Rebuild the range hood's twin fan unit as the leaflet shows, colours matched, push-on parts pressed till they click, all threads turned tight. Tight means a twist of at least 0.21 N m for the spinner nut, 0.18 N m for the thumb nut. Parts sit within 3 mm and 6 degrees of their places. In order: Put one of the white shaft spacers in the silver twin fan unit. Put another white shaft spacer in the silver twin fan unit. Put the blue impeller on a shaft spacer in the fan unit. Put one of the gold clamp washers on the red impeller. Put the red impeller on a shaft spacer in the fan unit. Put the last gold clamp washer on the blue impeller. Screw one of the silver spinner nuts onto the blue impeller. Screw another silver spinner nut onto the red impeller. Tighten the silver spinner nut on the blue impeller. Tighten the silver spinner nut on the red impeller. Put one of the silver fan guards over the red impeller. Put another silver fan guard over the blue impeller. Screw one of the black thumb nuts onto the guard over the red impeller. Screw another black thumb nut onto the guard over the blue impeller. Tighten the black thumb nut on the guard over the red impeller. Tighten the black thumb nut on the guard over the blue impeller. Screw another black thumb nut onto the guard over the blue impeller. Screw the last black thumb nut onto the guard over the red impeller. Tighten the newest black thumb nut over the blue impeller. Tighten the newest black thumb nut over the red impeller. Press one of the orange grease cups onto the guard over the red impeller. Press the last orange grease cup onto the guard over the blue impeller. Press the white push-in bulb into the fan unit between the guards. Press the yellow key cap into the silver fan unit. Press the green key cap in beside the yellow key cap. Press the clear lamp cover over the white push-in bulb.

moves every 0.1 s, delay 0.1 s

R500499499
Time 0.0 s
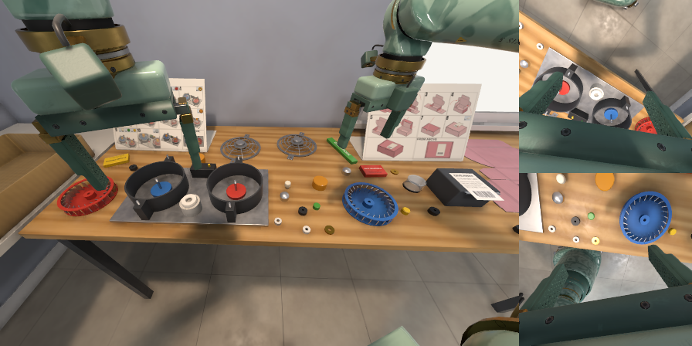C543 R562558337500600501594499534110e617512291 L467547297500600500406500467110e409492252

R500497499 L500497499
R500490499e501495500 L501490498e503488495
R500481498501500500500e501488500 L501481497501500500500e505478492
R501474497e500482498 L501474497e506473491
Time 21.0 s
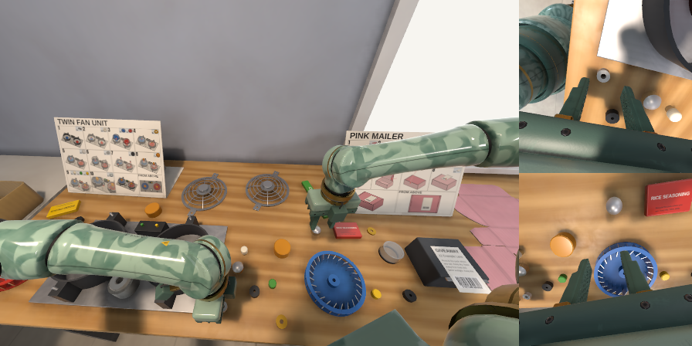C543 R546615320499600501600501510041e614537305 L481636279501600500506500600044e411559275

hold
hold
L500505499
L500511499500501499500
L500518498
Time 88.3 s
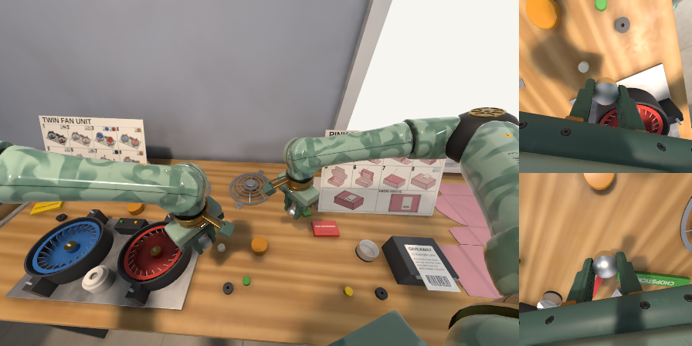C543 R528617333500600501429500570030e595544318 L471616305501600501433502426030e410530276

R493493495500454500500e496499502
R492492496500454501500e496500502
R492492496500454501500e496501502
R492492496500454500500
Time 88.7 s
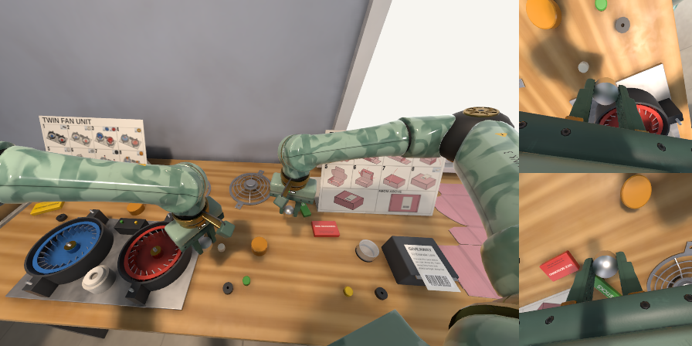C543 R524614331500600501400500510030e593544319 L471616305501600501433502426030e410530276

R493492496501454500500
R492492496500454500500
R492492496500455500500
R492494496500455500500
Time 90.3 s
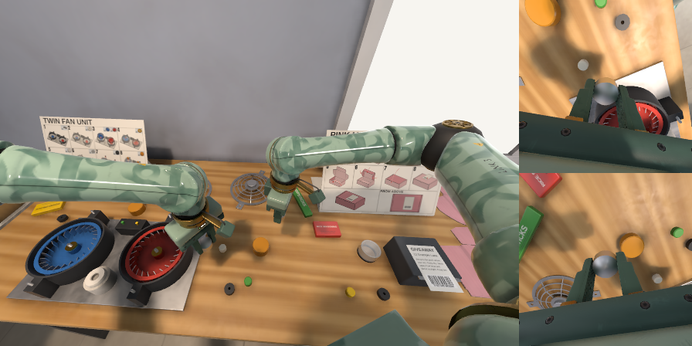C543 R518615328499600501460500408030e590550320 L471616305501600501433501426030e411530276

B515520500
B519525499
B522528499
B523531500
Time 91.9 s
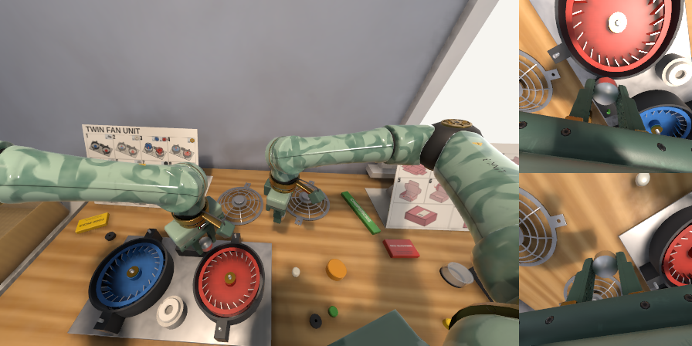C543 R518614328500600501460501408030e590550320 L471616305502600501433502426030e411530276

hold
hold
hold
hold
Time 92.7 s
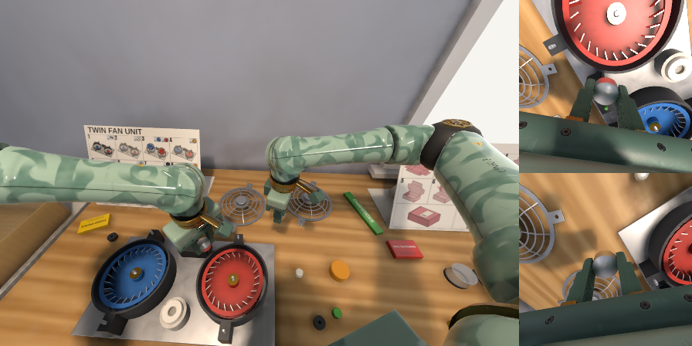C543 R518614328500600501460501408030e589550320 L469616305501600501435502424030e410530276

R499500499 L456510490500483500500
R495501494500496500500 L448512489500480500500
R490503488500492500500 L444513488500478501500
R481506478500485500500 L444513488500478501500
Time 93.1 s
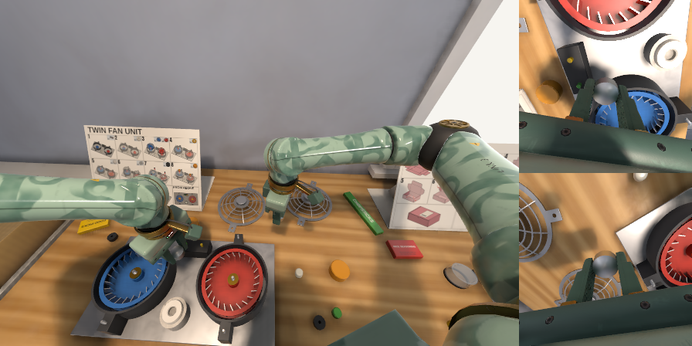C543 R516615326500600501466501406030e587551320 L447622300501600501460502408030e393531264

R472510468500478500500 L446513488500479501500
R466513460500473500500 L452511489499481500500
R463514457500471500500 L461509491499485500500
R463513457500471501500 L474506494500490501500
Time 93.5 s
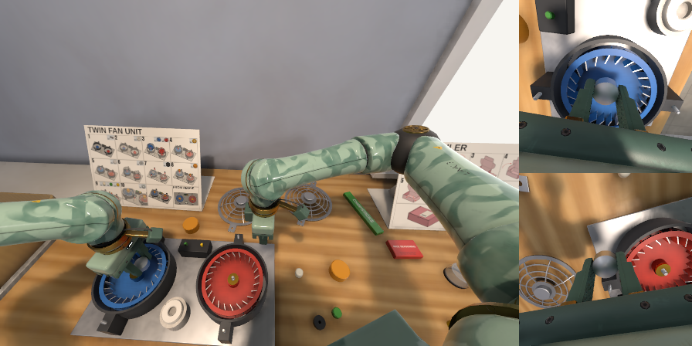C543 R502621311501600501502501400030e572556324 L427626297501600501487501401030e382533252

R465513459500472501500 L485504496500494501500
R470511464500475501500 L493501498500497501500
R476508472500480501500
R484505481500487501500
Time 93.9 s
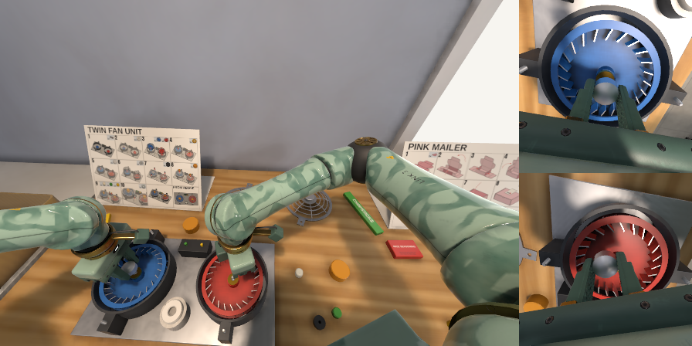C543 R490625297500600501535501406030e558561324 L422628296500600501493501400030e381534249

R490503488500493501500
R496501494500497500500
hold
hold
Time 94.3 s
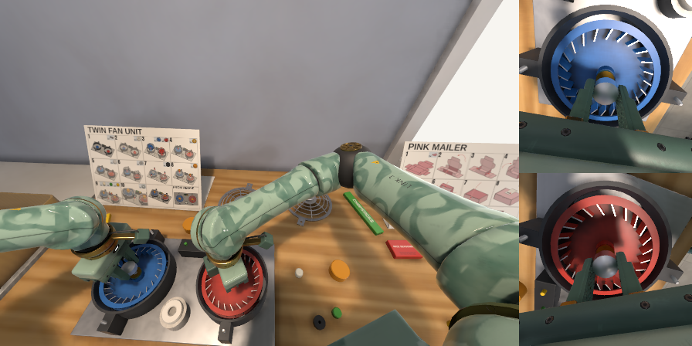C543 R486626292499600501544501410030e551564322 L422628296500600501493501400030e381534250

hold
hold
R500500500
R500500501
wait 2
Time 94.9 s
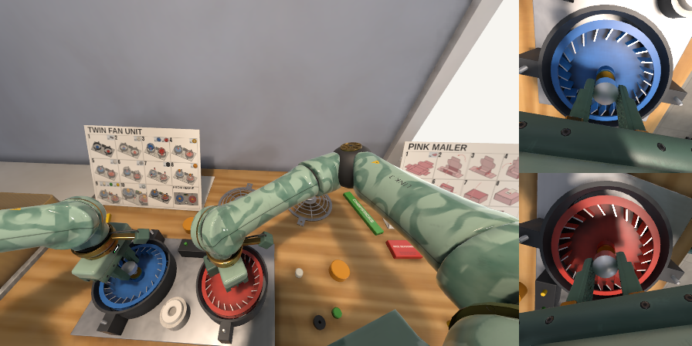C543 R486627293499600501544501410030e551564322 L422628296500600501493501400030e381534250

hold
R500503499 L501502500
R500505499499500500500 L502505500
R500506499 L502507500
R500505500 L501506500
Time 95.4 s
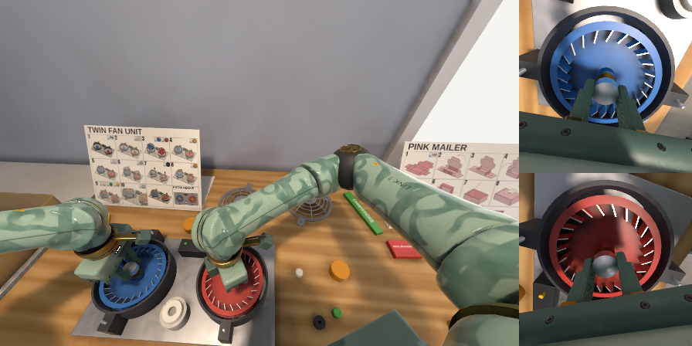C543 R486628293500600500544500410030e551565322 L423629296500600501492501400030e381534250

R500504500 L500504500501500500500
R500503500 L500503499
R501502499 L500502499
hold
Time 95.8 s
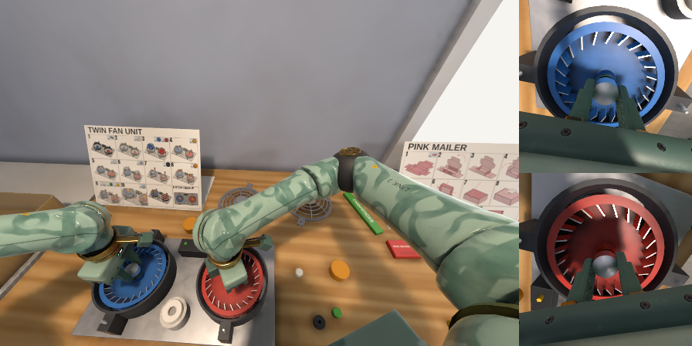C542 R486630293499600500544501410030e551566322 L423631296500600502492502400030e381536251

hold
hold
R500502500 L500502500
R500504500500504500500 L500504500500504500500
R500504500500523500500 L501503500500524500500e496514495
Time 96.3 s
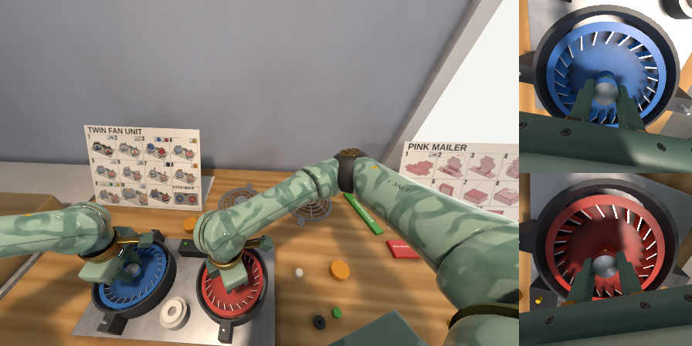C542 R486631293499600500542501409030e552567322 L423632296500600501490501400030e381537251

R500502500500544500500 L501502500500546500500
R500502500500555500500 L501502500500557500500
R500502500500557500500 L501502500500559500500
R500502500500557499500 L501502500500559500500
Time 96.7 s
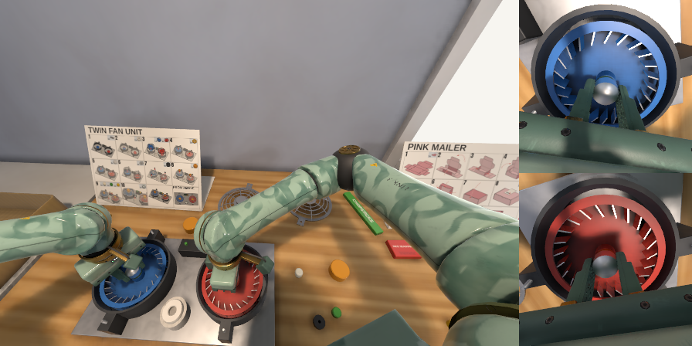C542 R486631293499600500482500402030e551565322 L423632296500600502433502426030e379541249

R500502500500558499500 L501502500500559500500
R500502500500558500500 L501502500500560500500
R500502500500557500500 L501502500500560501500
R500502500500557500500e498498501 L501502500500559501500
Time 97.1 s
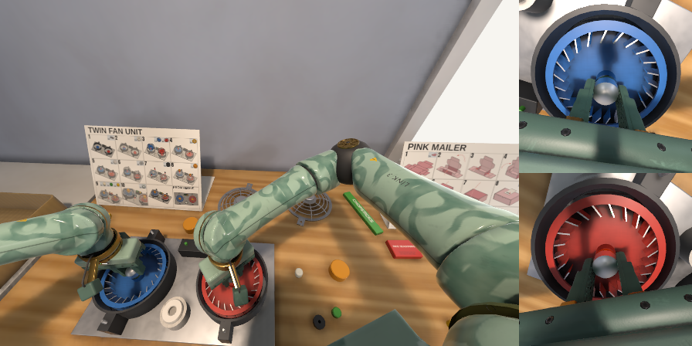C542 R486631293499600500410499457030e550561323 L423632296501600502401501514030e378544247

R500502500500558500500 L501502499500559500500e499505498
R500502500499558500500 L500502499500560500500
R500502500500557500500 L500502499500560500500
R500502500500557499500 L500502499500559501500
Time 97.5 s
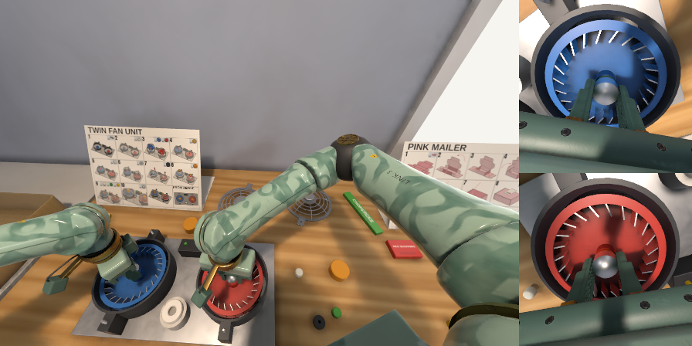C542 R486631293499600500404499529030e549560323 L423632296502600502438500578030e378546246

R500502500499558500500 L500502499500560501500e500503500
R501502500500558500500 L500502500500560500500
R501502500500558499500 L500502500500560500500
R500502500499558499500 L500502500501559500500
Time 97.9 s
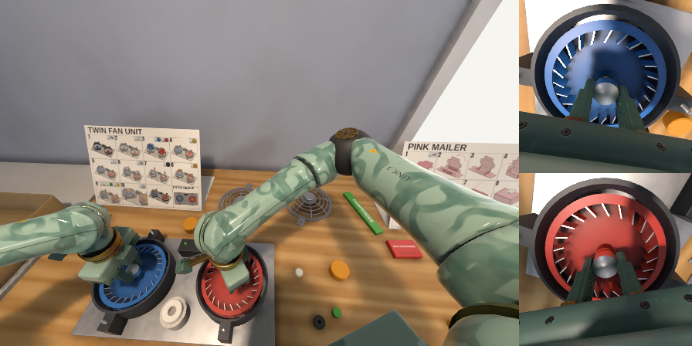C542 R486631292499600501458499591030e548556324 L423632296502600501520499598030e378547246

R500502500499558500500 L500502500501559500500
R500502500499557500500e498497500 L500502500500560500500e500504499
R500502500499557500500 L500502500500560500500
R500502500499558500500 L500502500501560500500
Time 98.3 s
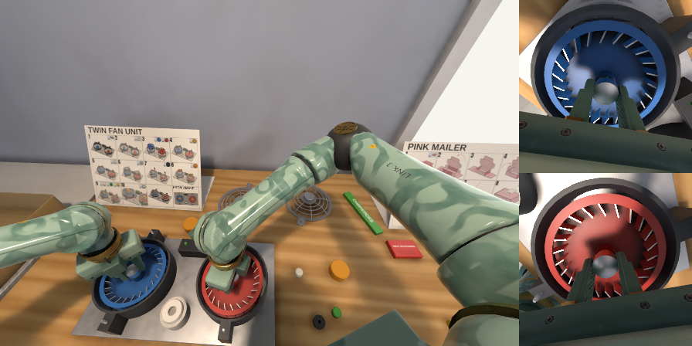C542 R485631293499600501539500592030e547553324 L423632296501600500588499548030e378550245

R500502500499558500500 L500502500500560500500
R500502499499557500500 L500502500500559500500e500505499
R500502500499558500500 L500502500500560500500
R500502500499558500500 L500502500500560500500
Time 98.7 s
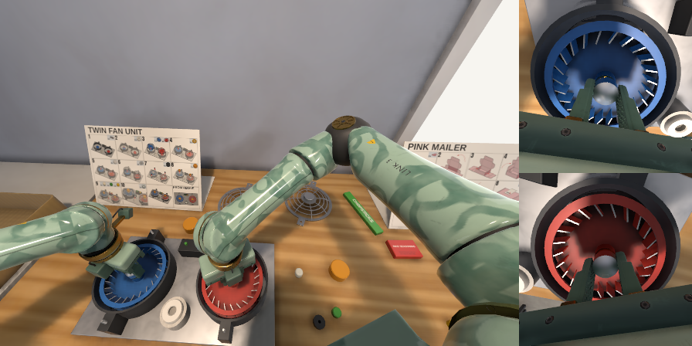C542 R485631292499600501598501522030e544549324 L423632296501600500589500454030e377552244

R500502500500554500500e498498500 L500502500500556500500e500503499
R500502500500534500500 L500502500500535500500
R500502500500513500500 L500502500500514500500
hold
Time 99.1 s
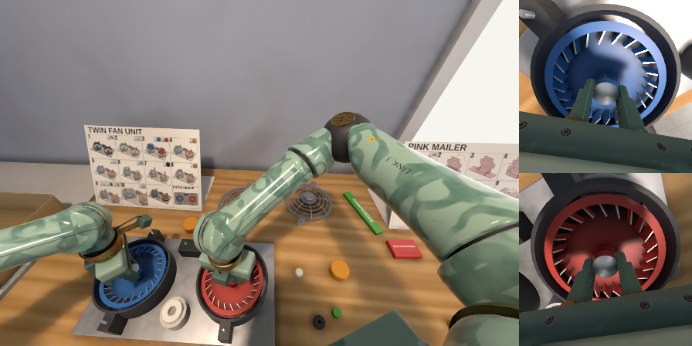C542 R485631292499600501596501471030e544548324 L423632296500600501554500416030e377553244

hold
R500502500500500500510 L500502500500500500510
hold
hold
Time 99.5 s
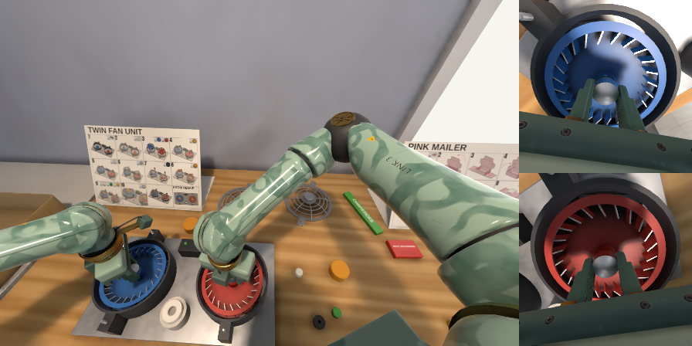C543 R486631292499600501596501471040e544548324 L423633296500600500553500415040e377553244

hold
R501499499500497500500 L501499499501496500500
R501499499500477500500 L501499499500477500500
R500500500500456500500 L500499500500456500500
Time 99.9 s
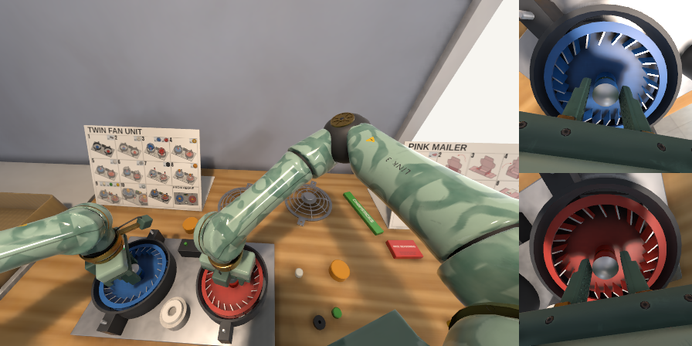C542 R486631292499600500599501484040e544549324 L423633296501600501564500423040e377553244

R500500500500445500500 L500499500500446500500
R500500499500444500500 L500500499500445500500
R500499499500443500500 L500499500500444500500
R500499500500444500500 L500499500500444500500
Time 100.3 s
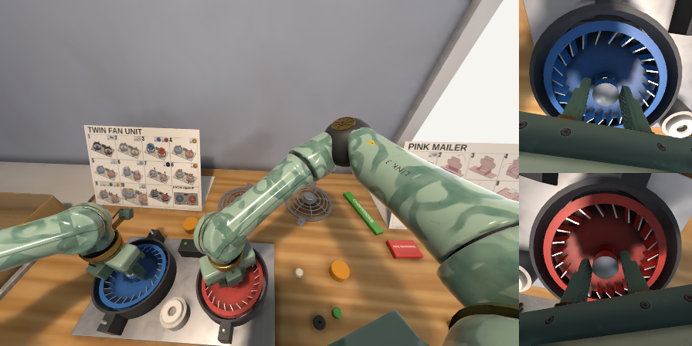C543 R486632292499600501585500553040e545551324 L423633296501600500599499484040e377552244

R500500500500444500500 L501499500500444500500e500493502
R501500500500443500500 L501500499500444500500
R501499499500443500500e505510499 L501499500500444500500
R500499499500443501500 L500499500500444500500
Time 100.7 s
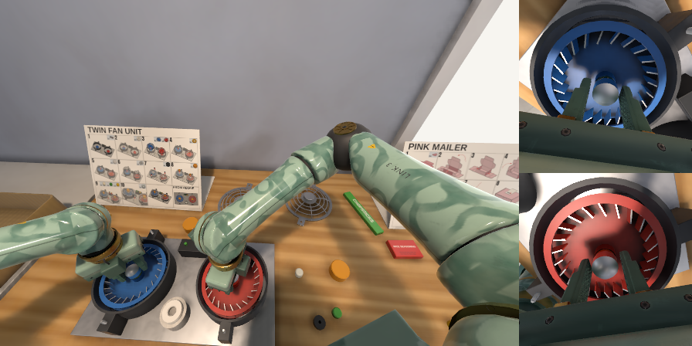C543 R486631292499600500518500598040e546553324 L423632296502600501579498562040e378549245

R500500499500444501500 L500499500500444500500
R500500500500444500500 L500500499500444500500
R500499500500443500500 L501499500500444500500
R500499500501443500500 L501499500500444500500
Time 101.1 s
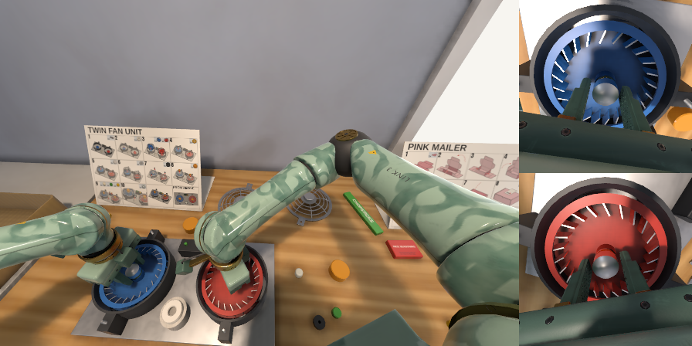C543 R486631292499600500431500572040e548557324 L423632296502600502497498600040e378548245

R500500500501444500500 L500499499500444500500
R500500499500444500500 L500499499500444500500e501492503
R500499499500444500500 L500499500500444500500
R501499500500444501500 L500500500499444500500
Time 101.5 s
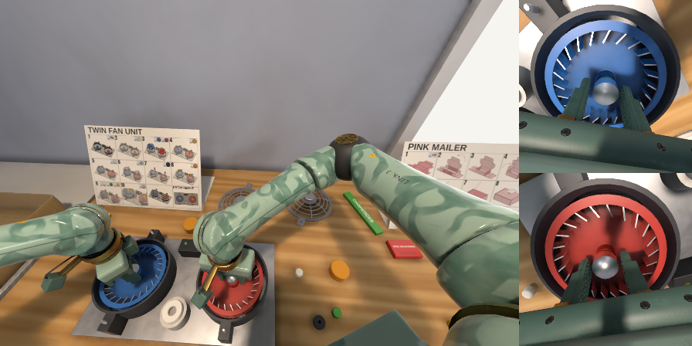C543 R486631292500600500400500508040e549559323 L423632296501600502432499573040e378546246

R501499500500443501500e505510498 L500500500500444499500
R500500500500444500500 L500499500500444499500
R500500500500443500500 L500499499500444500500
R500499500500443501500 L500499499500444500500
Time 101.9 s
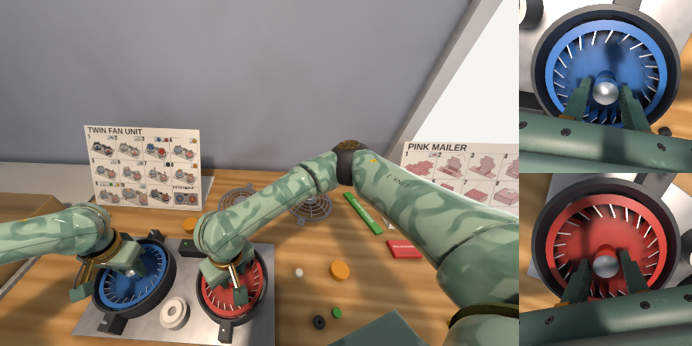C543 R486631293500600500435500424040e550563322 L423632296501600502401501489040e379543247

R500499500500443501500 L501499500500444500500
R500499499500443501500 L501499500500444499500
R500500499501444500500 L500499500500444499500e502492503
R501500500501448500460 L500499499500447500460
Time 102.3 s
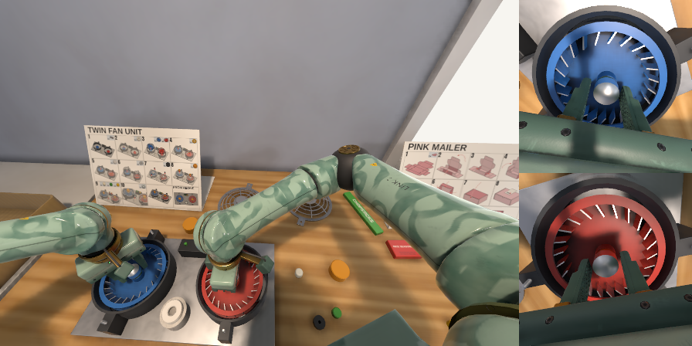C543 R486631293499600500503500400040e551565322 L423632296501600501433502426040e379542248

R500499500500467500500 L500499499500467500500
R500500500499487500500 L501500500500488500500
hold
R500500500500504500500 L501500500500504500500
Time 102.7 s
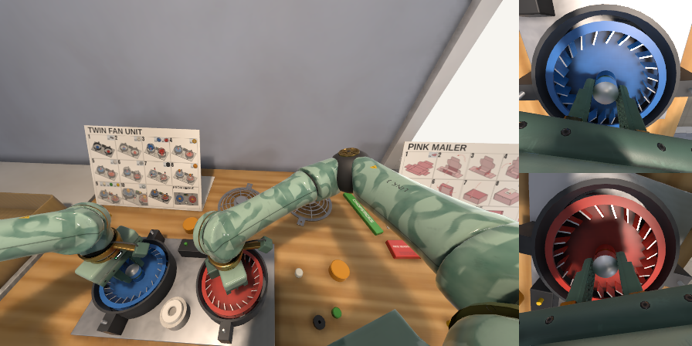C542 R486631293500600500542501409030e551567322 L423632296501600501468501405031e380540249

R500500500500524500500e501501500 L501500500500523500500
R500500500500545500500 L501500500500544500500
R500500500500555500500 L501500500500554500500
R500500500500557500500 L501500500500557500500
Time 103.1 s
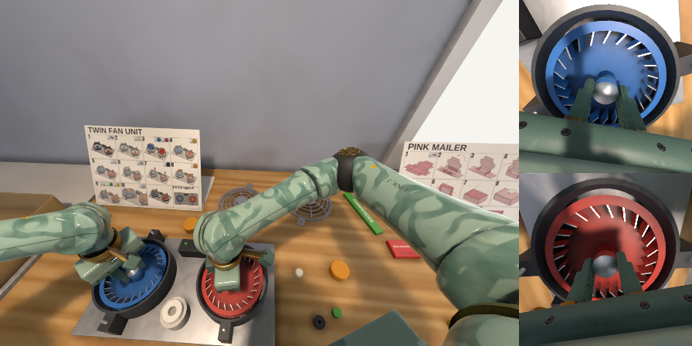C543 R486631293500600500499500400030e551566322 L423632296501600501432502427031e379541249

R500500500500556500500 L501500500500557500500
R500500500500556500500 L501500499500557500500
R500500500500557500500 L500500499500557500500
R500500500500557500500 L500500499500557501500e500502500
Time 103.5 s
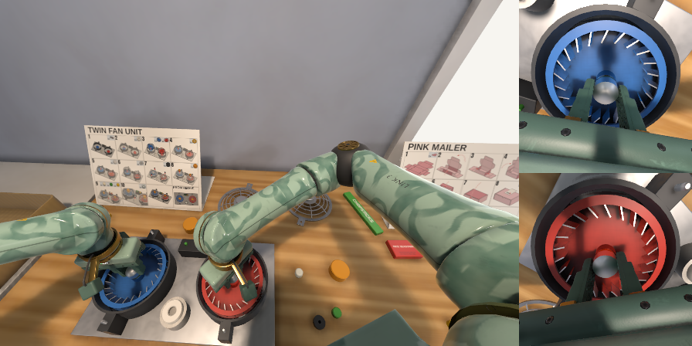C543 R486631292499600500419500441030e550562323 L423632296501600501401501511031e378544247

R500500500500557500500 L500500500500557501500
R500500500500556500500 L500500500500556501500
R500500500500556500500 L500500500500555501500
R500500500500557500500e499496501 L500500500500556501500
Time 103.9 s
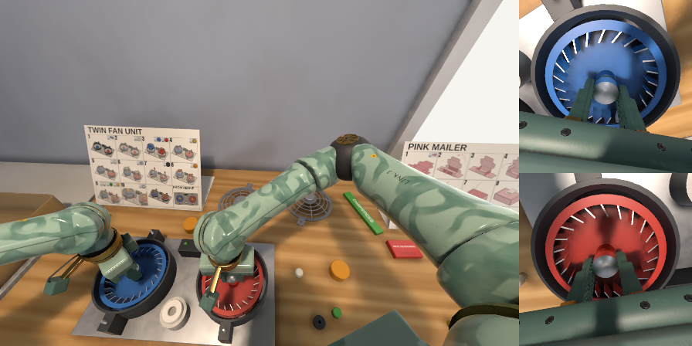C543 R486631292499600501401499511030e549559323 L423632296501600501433500575031e378545246

R500500500500557500500 L500500500500556500500
R500500500500556500500 L500500500501556500500
R500500500500556500500 L500500500501556500500
R501500500499557500500 L500500500500556500500e499502498
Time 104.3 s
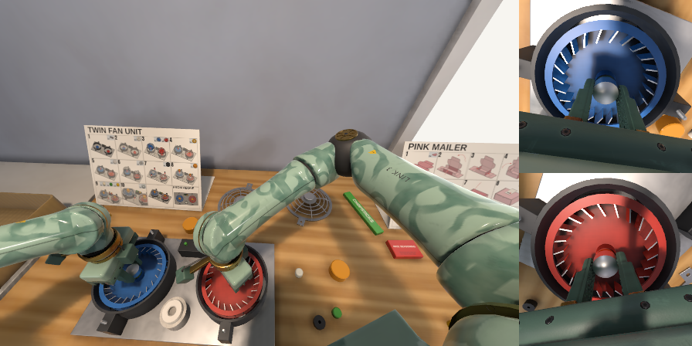C543 R486631292499600501441499581030e548557324 L423632296501600501510499600031e378548245

R501500500499557500500 L500500500501556500500
R501500500500557500500 L500500500501556500500
R501500500500557499500 L500500500501556500500
R501500500499556500500 L500500500501556500500
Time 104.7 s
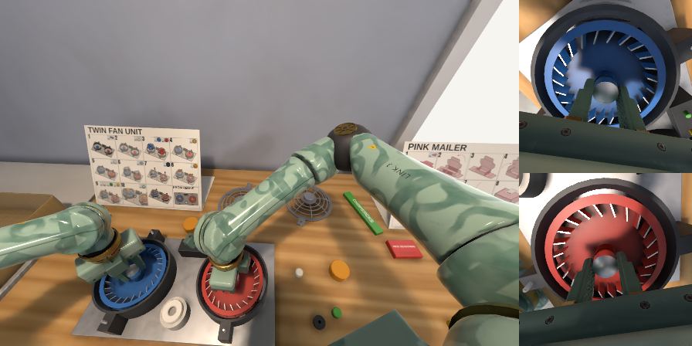C543 R486631292499600501521499598030e547554324 L423632296501600501580498560031e378549245

R501500500499556500500e499496500 L500500500501556500500e500502499
R501500500499556500500 L500500500500556500500
R501500499500557500500 L500500500500556500500
R500500499500557500500 L500500500501555500500
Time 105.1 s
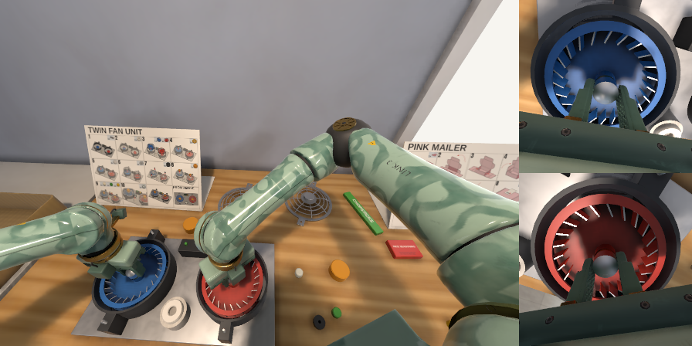C542 R486631292499600500587501550030e546551324 L423632296501600501598499481031e377551244

R500500499499556500500 L500500500500556500500
R500500499499552500500 L500500500500552500500
R500500499500533500500 L501500500501533500500
R500499499500513500500
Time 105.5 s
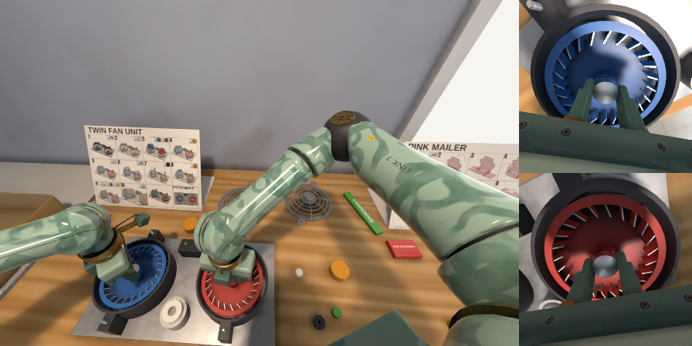C543 R485631292499600501596501473030e544547324 L423632296501600501556500417031e377553243

L501499500500502500500
hold
hold
R500499499500499500510 L501499500500500500510
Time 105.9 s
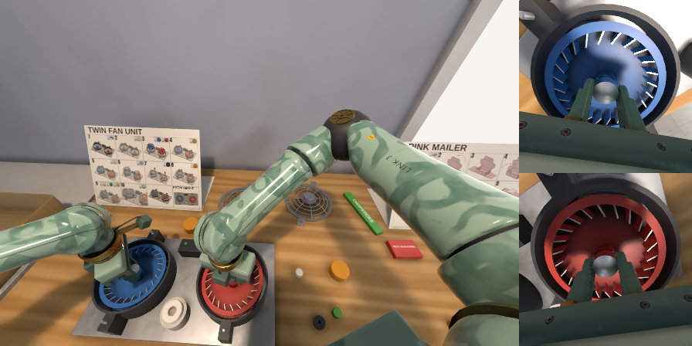C543 R486631292499600501595501470030e544547324 L423632296501600501554500416031e377553243

R500499499500499500509 L501499500501500500508
hold
hold
R500500500500496500500 L500500500500496500500
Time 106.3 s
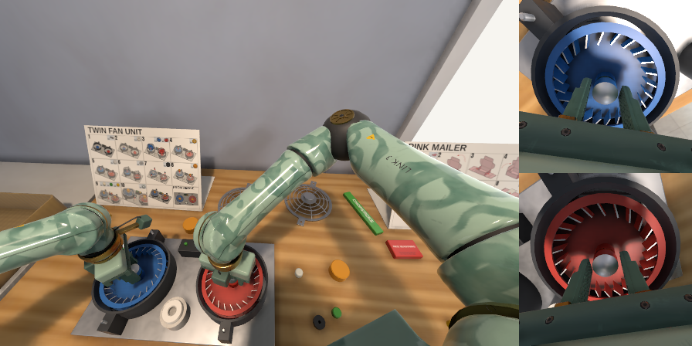C543 R485631292499600500596501471039e543547324 L423632296501600502554501416039e377553243

R500500500500477500500 L499500500499477500500e500496502
R501500500500456500500 L500500499500456500500
R501500500500446500500e506509501 L500500500500445500500
R500500500500444500500 L501500499500444500500
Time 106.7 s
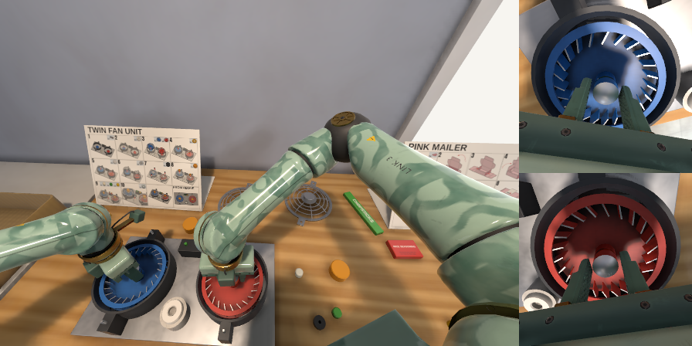C543 R486631292499600500597501523039e545549324 L423632296501600501590500455039e377552243

R500500499500443500500 L500499500500444500500
R500500500500443500500 L500499500500444500500
R500499500500443500500 L500499499500443500500e501493503
R500499500500443500500 L501500499500443500500
